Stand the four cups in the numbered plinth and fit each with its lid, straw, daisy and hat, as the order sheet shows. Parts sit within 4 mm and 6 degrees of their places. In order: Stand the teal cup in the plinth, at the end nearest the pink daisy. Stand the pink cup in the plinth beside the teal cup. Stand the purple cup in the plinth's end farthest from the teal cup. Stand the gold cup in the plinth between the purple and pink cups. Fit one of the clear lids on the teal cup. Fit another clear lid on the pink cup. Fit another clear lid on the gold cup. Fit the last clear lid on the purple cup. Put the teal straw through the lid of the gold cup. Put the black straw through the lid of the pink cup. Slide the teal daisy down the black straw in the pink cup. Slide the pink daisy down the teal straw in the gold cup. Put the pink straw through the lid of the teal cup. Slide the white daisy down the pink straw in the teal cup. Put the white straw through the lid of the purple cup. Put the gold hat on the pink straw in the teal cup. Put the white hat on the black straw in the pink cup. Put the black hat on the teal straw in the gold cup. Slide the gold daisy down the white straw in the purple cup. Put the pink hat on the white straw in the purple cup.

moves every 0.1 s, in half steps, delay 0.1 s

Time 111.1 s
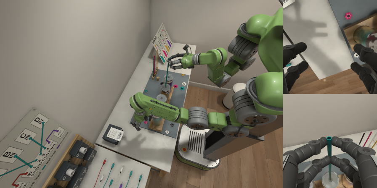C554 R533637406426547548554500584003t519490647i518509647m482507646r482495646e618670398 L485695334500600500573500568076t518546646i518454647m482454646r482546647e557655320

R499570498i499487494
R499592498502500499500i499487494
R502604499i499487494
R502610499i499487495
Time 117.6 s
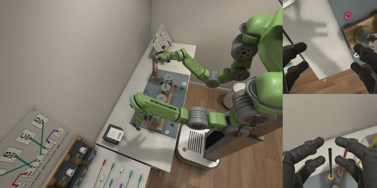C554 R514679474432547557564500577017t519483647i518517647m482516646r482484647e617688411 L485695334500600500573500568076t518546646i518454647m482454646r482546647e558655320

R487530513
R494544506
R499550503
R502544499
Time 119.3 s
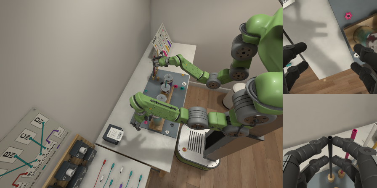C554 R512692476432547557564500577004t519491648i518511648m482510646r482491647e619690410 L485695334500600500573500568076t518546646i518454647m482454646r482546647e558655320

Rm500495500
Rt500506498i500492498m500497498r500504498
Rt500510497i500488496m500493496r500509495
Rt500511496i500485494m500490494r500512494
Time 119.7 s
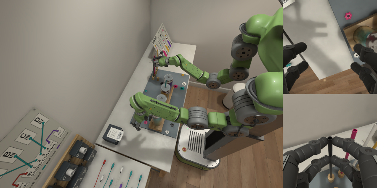C554 R512692476432547557564500577004t519491647i518511647m482507647r482494647e619690410 L485695334500600500573500568076t518546646i518454647m482454646r482546647e558655320

Ri500485494
Rr500510495
Rt500508497i500487495m500492497r500508496
Rt500506498i500491497m500496499r500505498
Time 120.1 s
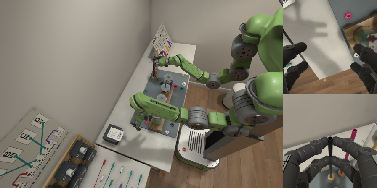C554 R512692476432547557564500577002t519492647i518510647m482506646r482495646e619690410 L485695334500600500573500568076t518546646i518454647m482454646r482546647e558655320

Rt500505498i500492497m500497499r500503498
hold
R502494499
R502484499
R502466499
R502448499
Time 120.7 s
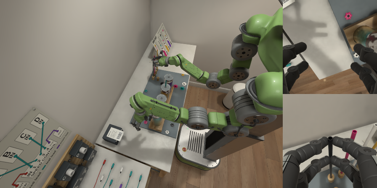C554 R512691476432547557564500577003t519492647i518511648m482507646r482494646e619690410 L485695334500600500573500568076t518546646i518454647m482454646r482546647e558655320

R501440497
R503446497
R501452485500498500500
R502454468500494500500
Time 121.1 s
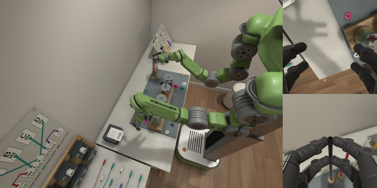C554 R512680476432547557564500577003t519492647i518511648m482507646r482494646e616688412 L485695334500600500573500568076t518546646i518454647m482454646r482546647e558655320

R502452447500490500500
R503446430500488500500
R503440417500488500500i500490496m500496498r500505498
R503438413500488500500t500506498i500489496m500495498r500506498
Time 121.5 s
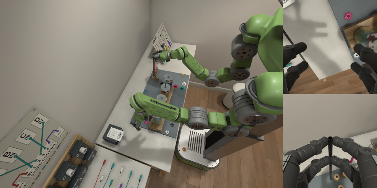C554 R512669464428547552559500581003t519492647i518511648m482507646r482494646e615685410 L485695334500600500573500568076t518546646i518454647m482454646r482546647e558655320

R504440408499486498500t500507497i500488495m500494497r500507497
R504442408499484498500t500508497i500487495m500493497r500508497
R504444408500482500500t500509496i500486494m500492496r500509496
R505448406500480500500t500510495i500485493m500491495r500510495
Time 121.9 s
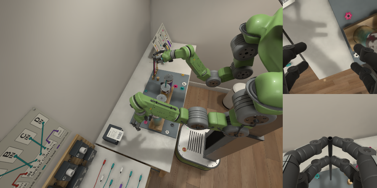C554 R512658447425547546552499586003t519492647i518510648m482506646r482494646e614682408 L485695334500600500573500568076t518546646i518454647m482454646r482546647e558655320

R507450405500478500500
R509450405498476501500m500491496
R512452406498476501500t500509496
R512450406498474501500
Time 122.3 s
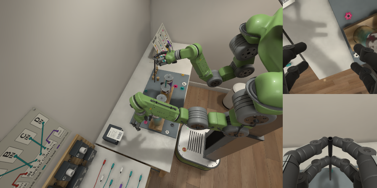C554 R513647427418547534538500592002t519492647i518510647m482506645r482495645e612678405 L485695334500600500573500568076t518546646i518454647m482454646r482546647e558655320

R512450406498474501500
R514448407498474501500
R516454405500474500500
R517462402500474500500
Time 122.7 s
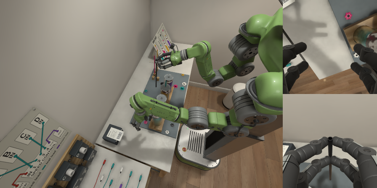C554 R515637407414547519521500598002t519492647i518510647m482507645r482495645e610673401 L485695334500600500573500568076t518546646i518454647m482454646r482546647e558655320

R519474410500476500500
R519490421500480500500
R515500441500484500500
R511504461500490500500i500486494m500492496r500509496
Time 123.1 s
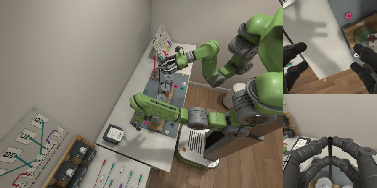C554 R518632387412547505505500600002t519492647i518510647m482507645r482495645e609669397 L485695334500600500573500568076t518546646i518454647m482454646r482546647e558655320

R506504479500494500500t500508497i500488495m500493497r500507497
R504502492t500505499i500491497m500496499r500504499
Ri500492497m500497499r500503499
Rt500505498
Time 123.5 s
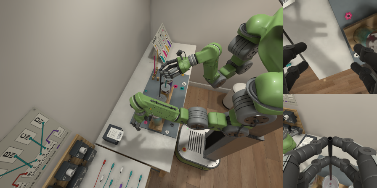C554 R519632382412547501500499600003t519491648i518510648m482507646r482494646e610670396 L485695334500600500573500568076t518546646i518454647m482454646r482546647e557655320

hold
hold
hold
hold
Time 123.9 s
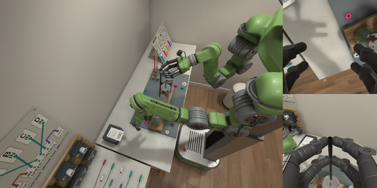C554 R519632382412547501500499600003t519491647i518510648m482507646r482494646e610670396 L485695334500600500573500568076t518546646i518454647m482454646r482546647e558655320

hold
R513500500
R520502498
R520506498
R516506499
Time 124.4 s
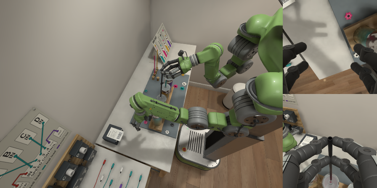C554 R521633381412547500500499600003t519491647i518510648m482507646r482494646e611670396 L485695334500600500573500568076t518546646i518454647m482454646r482546647e557655320

R512506498
R508504499
R504504501
R502504499
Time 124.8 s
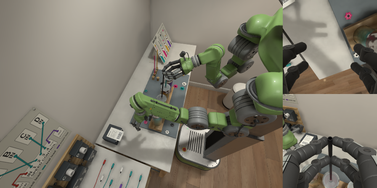C554 R523634381412547500500499600003t519491647i518510648m482507646r482494646e613671397 L485695334500600500573500568076t518546646i518454647m482454646r482546647e557655320

R502506499
R504506501
R504504501
hold
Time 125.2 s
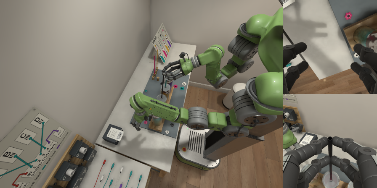C554 R523636381412547500500499600003t519491647i518510648m482507646r482494646e614672397 L485695334500600500573500568076t518546646i518454647m482454646r482546647e557655320

hold
R503512501
R503526501
R503550501
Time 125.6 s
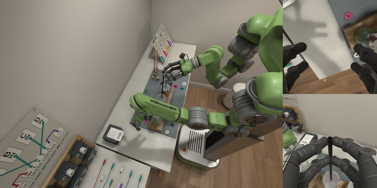C554 R523638381412547500500500600003t519491647i518510648m482507646r482494646e615673398 L485695334500600500573500568076t518546646i518454647m482454646r482546647e557655320

R503570501
R503592501
R502604499
R502610499
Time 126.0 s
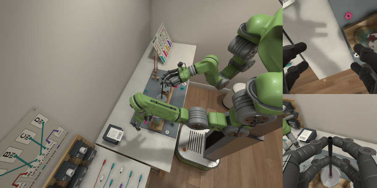C554 R523654381412547501500499600003t519491647i518510648m482507646r482494646e622681401 L485695334500600500573500568076t518546646i518454647m482454646r482546647e557655320

R503608501
R503600501
R504588499
R504570499
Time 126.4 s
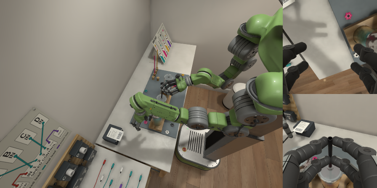C554 R523675381412547501500499600003t519491647i518510648m482507646r482494646e635689407 L485695334500600500573500568076t518546646i518454647m482454646r482546647e557655320

R503552501
R503530501
R502516499
hold
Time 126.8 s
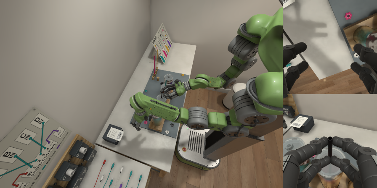C554 R523685381412547501500500600003t519491647i518510648m482507646r482494646e641691410 L485695334500600500573500568076t518546646i518454647m482454646r482546647e557655320

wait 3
Rt500504498i500494497m500497499r500503499
R502500499t500501499i500498499m500499499r500501499
Rt500499500i500501500m500501500r500499500
Rt500499500i500501500m500501500r500499500
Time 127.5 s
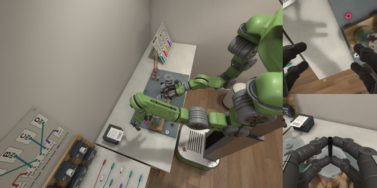C554 R523686381412547500500499600004t519491647i518511648m482508646r482494646e641691410 L485695334500600500573500568076t518546646i518454647m482454646r482546647e557655320

Rt500498500i500502500m500502500r500498500
Rt500497500i500502500m500503500r500497500
Rt500494500i500505500m500506500r500494500
Ri500504499m500506500r500492500
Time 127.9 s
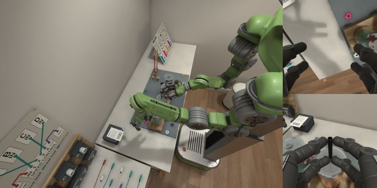C554 R523686381412547500500499600009t519488647i518513648m482510646r482492646e641691410 L485695334500600500573500568076t518546646i518454647m482454646r482546647e557655320

Rt500497499
Ri500501499
Rm500501501
Rm500501501
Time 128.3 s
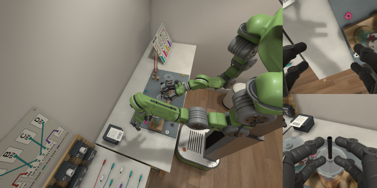C554 R523686381412547500500499600016t518484647i518516647m482515646r482484646e641691410 L485695334500600500573500568076t518546646i518454647m482454646r482546647e557655320

hold
R504498501
R504494501
R502486499
R502474499499500498500
R503454501498502494500
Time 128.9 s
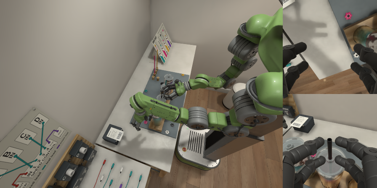C554 R523683381412547500500500600016t519484646i518516647m482516647r482484646e640690409 L485695334500600500573500568076t518546646i518454647m482454646r482546647e557655320

R500438506496502487500
R496432520492506469500
R493436538489510453500
R489448550486512444500
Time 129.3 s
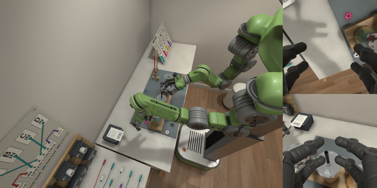C554 R523672384420560501504503600016t519484646i518517647m482516647r482484646e630687405 L485695334500600500573500568076t518546646i518454647m482454646r482546647e557655320

R482466556485514440500i500499500
R470488552487516441500
R463510543490518442500
R457530531492518442500
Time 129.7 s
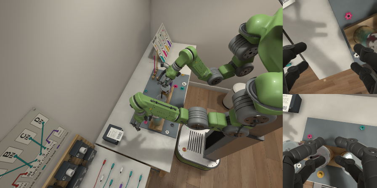C554 R518668395451587500516509598016t519484646i518516647m482516647r482484646e607669401 L485695334500600500573500568076t518546646i518454647m482454646r482546647e557655320

R453542517492518444500
R459548503496518449500
R469548495499516456500
R484542490499510471500e450466495
